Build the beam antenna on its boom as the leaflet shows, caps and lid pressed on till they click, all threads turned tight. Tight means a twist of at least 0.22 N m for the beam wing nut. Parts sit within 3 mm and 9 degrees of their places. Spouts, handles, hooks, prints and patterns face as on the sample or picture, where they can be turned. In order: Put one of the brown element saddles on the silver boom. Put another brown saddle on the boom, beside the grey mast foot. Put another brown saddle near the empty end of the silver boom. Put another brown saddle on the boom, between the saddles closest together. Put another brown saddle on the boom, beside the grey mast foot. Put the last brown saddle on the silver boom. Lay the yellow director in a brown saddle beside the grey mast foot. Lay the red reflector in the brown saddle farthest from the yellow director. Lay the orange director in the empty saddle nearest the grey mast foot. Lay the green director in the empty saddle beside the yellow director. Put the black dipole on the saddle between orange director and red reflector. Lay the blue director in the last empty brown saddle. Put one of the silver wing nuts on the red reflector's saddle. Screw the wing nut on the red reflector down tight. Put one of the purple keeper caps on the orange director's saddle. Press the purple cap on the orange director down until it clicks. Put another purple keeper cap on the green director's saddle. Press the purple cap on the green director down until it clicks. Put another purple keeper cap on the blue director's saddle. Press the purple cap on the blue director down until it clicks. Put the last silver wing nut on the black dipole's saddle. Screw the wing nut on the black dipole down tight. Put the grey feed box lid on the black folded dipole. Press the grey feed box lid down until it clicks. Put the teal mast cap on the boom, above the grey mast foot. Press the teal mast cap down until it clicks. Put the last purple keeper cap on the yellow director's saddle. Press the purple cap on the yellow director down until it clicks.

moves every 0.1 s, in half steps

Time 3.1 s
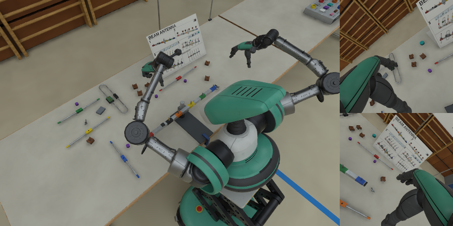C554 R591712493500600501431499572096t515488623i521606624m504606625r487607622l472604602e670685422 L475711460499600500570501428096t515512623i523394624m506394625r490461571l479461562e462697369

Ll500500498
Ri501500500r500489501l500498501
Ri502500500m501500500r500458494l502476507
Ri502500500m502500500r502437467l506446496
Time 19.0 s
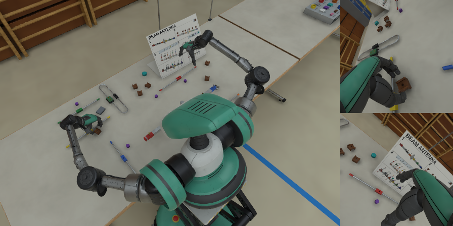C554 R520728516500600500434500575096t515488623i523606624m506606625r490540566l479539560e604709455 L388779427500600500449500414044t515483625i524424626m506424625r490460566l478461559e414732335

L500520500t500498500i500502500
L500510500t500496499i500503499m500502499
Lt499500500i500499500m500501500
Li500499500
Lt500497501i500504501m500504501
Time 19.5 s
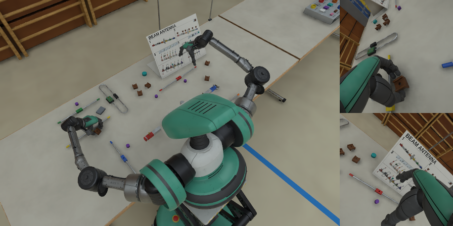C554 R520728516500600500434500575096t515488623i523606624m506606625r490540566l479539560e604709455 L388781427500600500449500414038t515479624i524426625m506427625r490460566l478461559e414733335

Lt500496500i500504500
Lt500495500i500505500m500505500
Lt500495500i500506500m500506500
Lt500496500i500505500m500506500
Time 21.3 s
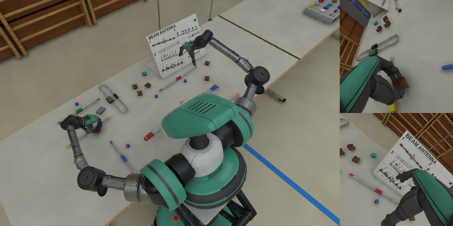C554 R520728516500600500434500575096t515488623i523606624m506606625r490540566l479539560e604709455 L389777426500600500449500414025t515473624i523433626m506433625r490460558l478459552e413732334

L561446483500508500500
L585452477500510500500r500499499l500499499
L596458477500510498500
L600460474500510498500
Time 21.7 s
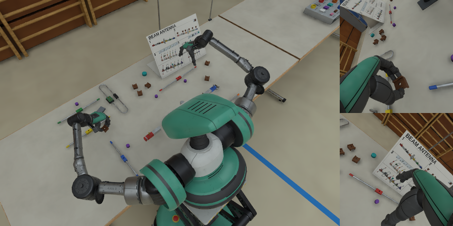C554 R520728516500600500434500575096t515488623i523606624m506606625r490540566l479539560e604709455 L405767422499600500443500418025t515473624i523433626m506433625r490459556l478458551e411729324

L600460474500512498500m500508497r500498499
L598460476498512498500e498486474
L598460476498512498500e499484482
L600460476500512498500e499488486
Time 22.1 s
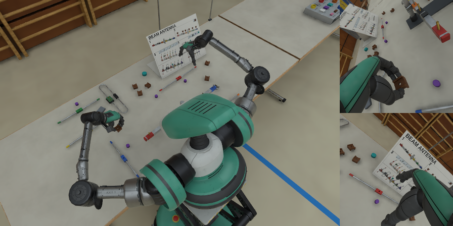C554 R520728516500600500434500575096t515488623i523606624m506606625r490540566l479539560e604709455 L426759417499600500437500423025t515473624i524433626m506433625r490457556l478458551e411726318

L598460476500510498500e499490490
L598462474500510498500e498490498
L598460474500512498500e498488504
L598462476498512498500
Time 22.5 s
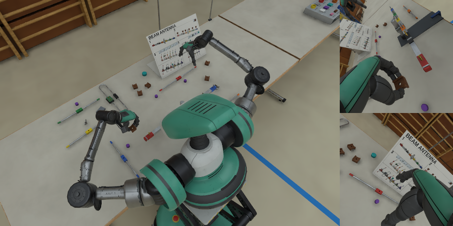C554 R520728516500600500434500575096t515488623i523606624m506606625r490540566l479539560e604709456 L447751412500600500431500428025t515473624i524433626m506433625r490457556l478458551e411724317

L591462479500510498500
L581470480500510498500
L559482483
L533502491500504500500
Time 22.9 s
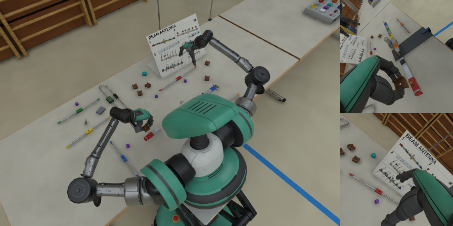C554 R521728516500600500434500575096t515488623i523606624m506606625r490540566l479539560e604709455 L464744408500600500426500433025t515473624i524433626m506433625r490457556l478458551e410722321

L514512497
hold
L500502500500500498500
hold
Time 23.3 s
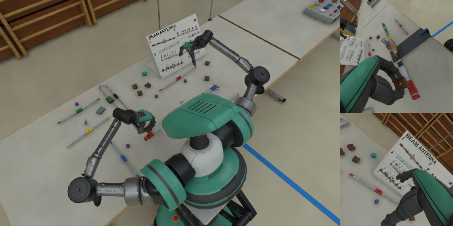C554 R520728516500600500434500575096t515488623i523606624m506606625r490540566l479539560e604709455 L466746407500600500426500433025t515473624i524433626m506433625r490457556l478458551e411723321

hold
L502506496500502500500
L503514492
L502522494
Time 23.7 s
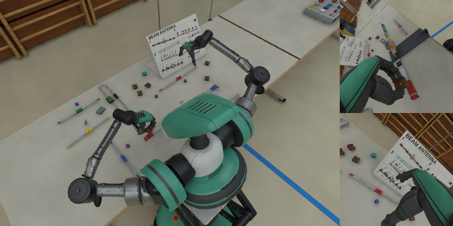C554 R520728516500600500434500575096t515488623i523606624m506606625r490540566l479539560e604709455 L466748407500600500425501434025t515473624i524433626m506433625r490457556l478458551e411724320

L500524498
L502524500
L502520500t500484495
hold
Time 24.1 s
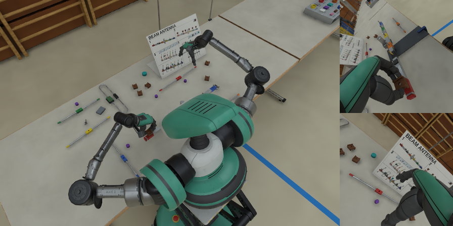C554 R520728516500600500434500575096t515488623i523606624m506606625r490540566l479539560e604709455 L466753406500600500425501434025t515473624i524433626m506433625r490457556l478458551e411726319

hold
hold
hold
L500510500
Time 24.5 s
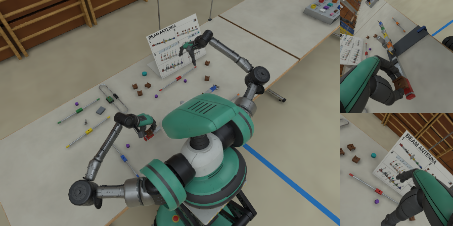C554 R520728516500600500434500575096t515488623i523606624m506606625r490540566l479539560e604709455 L466753406500600500425501434025t514473624i523434625m506433625r490457556l478458551e411726319

L500522500e500500496
L500526498
L500522500t501488497i499506498m500506498
L500514500t500496499i500502499m500502499
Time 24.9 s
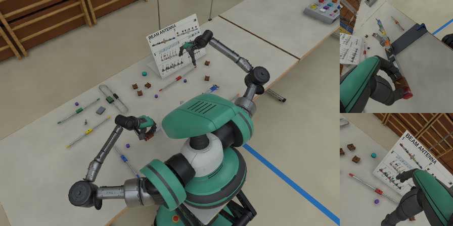C554 R520728516500600500434500575096t515488623i523606624m506606625r490540566l479539560e604709456 L466758406500600500425500434025t514473624i523434625m506433625r490457556l478458551e411727318

Lt500501500i500499500m500499500
Lt500501500i500499500m500499500
Lt500502500i500498500m500498500
Lt500502500i500497500m500498500
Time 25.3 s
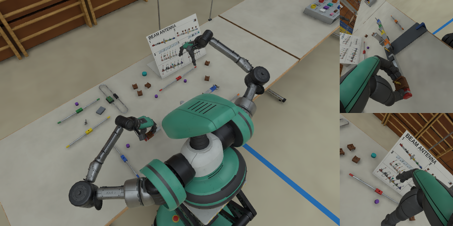C554 R520728516500600500434500575096t515488623i523606624m506606625r490540566l479539560e604709456 L466759406500600500425500434029t514476624i524432625m506431625r490457556l478458551e411727318

Lt500504500i500496500m500496500
Lt500503500i500496500r500501502l500501501
Lt501502500r500504503l501503503
Lr500501505l500501504
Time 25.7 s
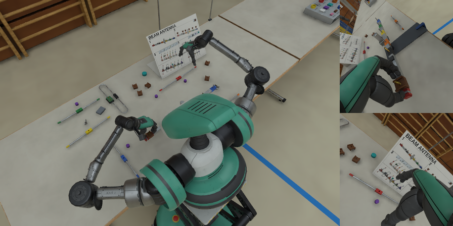C554 R520728516500600500434500575096t515488623i523606624m506606625r490540566l479539560e604709456 L466759406500600500425500434037t514479624i524427625m506427625r490458557l478459552e411727318

Lr500501504l500501503
Lr500499505l501501506
Lr500501505
Lr500501504
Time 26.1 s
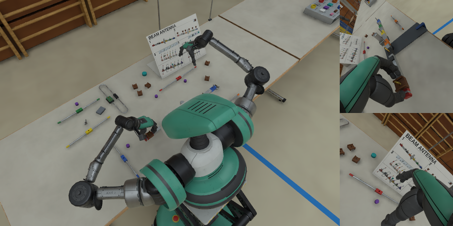C554 R520728516500600500434500575096t515488623i523606624m506606625r490540566l479539560e604709456 L466758406500600500425500434037t515479624i524427625m506427625r490459564l479461558e411727318

Lr500500502
R498500500t500503501i500494501m500497500 L500496498r500500501
R488506499t500508501i500489501m500492500 L500484498
R474516498500498500500t500512501i501486501m500488500 L500468500
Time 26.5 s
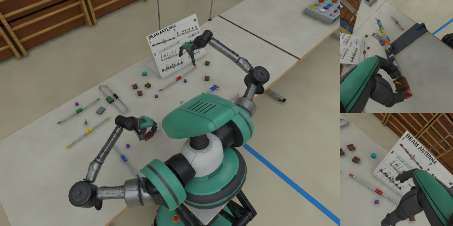C554 R519728516500600500434500575095t515491624i523599625m506603625r490540566l479539560e604709456 L466757406500600500425500434037t515479624i524427625m506427625r490460566l479461559e411726318

R448530500500496500500t500512500i501488500m500488500 L500444500500494500500
R426542502500496500500t500511500i500489500m500488500 L494430498498486500500
R412550501500494500500t500512500i500489500m500488500 L473440494498478500500
R406554499500494500500t500514500i500490500m500488500 L451460488500470500500
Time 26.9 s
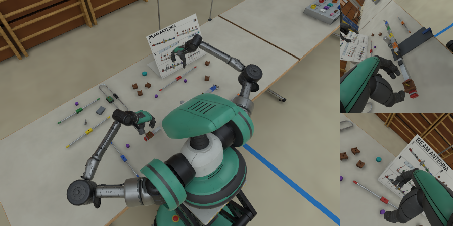C554 R505737517500600500431500573064t515506624i524584626m506587625r490540566l479539560e595710460 L464745406500600500432500427037t515479624i524427625m506427625r490460566l479461559e410722318

R402554498500494500500t500505500i500495500m500494500 L422474480500462500500
R402554498502494500500t500504500i500497500m500495500e429504519 L404480475500456500500
R404554499502494502500t500499500m500499500e423504518 L394484472500454500500
R404554499502494502500t500508499i500495499m500496499r500500499l500500499 L392482472500454500500
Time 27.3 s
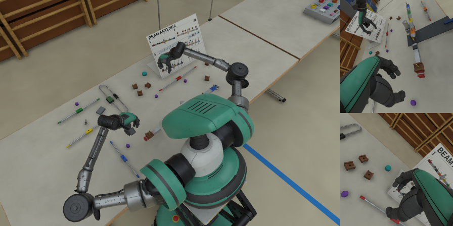C554 R484749516501600500428501569050t515513624i524578626m506579625r490540566l479539560e579711465 L444740401501600501457501410037t515479624i524427625m506427625r490460566l479461559e412718302

R404556499500494500500t500501500i500499500m500498500l500499500 L394484472498454500500
R404554501500494500500t500505500i500498500m500497500l500500499 L394484472498454502500
R410552501502496502500t500499500i500502500m500500501l500500501 L392484472500454502500
R422550500502496502500 L392482472500454502500
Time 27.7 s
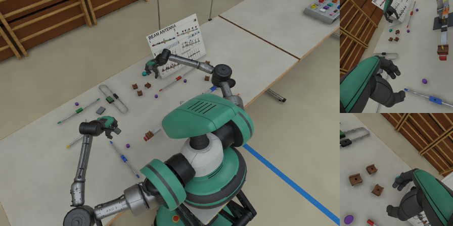C554 R464761516501600499425501566043t515518624i524576625m506577625r490540566l478539559e560715466 L421737395501600500491500400037t515479624i524427625m506427625r490460566l479461559e416716291

R450542500m500501500r500500501 L394482472500454500500
R478532502 L394482474500454500500
R496518502 L394482474498454502500
L396482472498454502500e500490500
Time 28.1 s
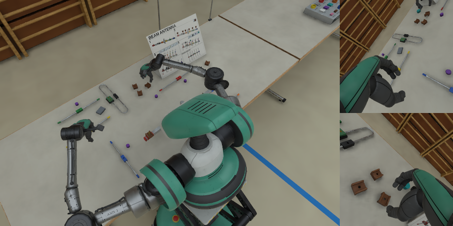C554 R457768516501600500424501565046t515516624i524577625m506578625r490540566l478539560e552718465 L398733389501600500525500403037t515479624i524427625m506427625r490460566l479461559e418715288

L394482472500454502500
R502498500 L394482472500454502500
L406486477498458500500
L420486482498464502500
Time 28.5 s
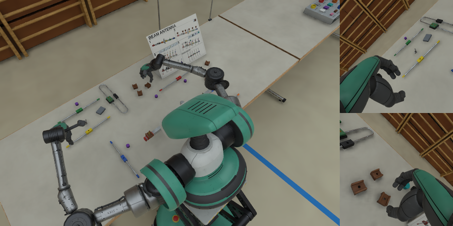C554 R457768516500600500424500565046t515516624i524577625m506578625r490540566l478539560e553718465 L376729383501600500556499417037t515479624i524427625m506427625r490460566l479461559e417714290

L443490486500476502500
L465492493500486502500
L486496497500492502500
hold
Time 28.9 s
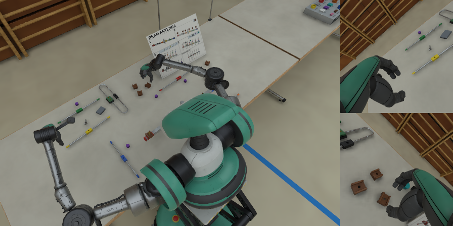C554 R457768516500600500424500565046t515516624i524577625m506578625r490540566l478539560e553718465 L367728381501600500566500425037t515479624i524427625m506427625r490460566l479461559e416714292

hold
hold
R500508500
R498520502
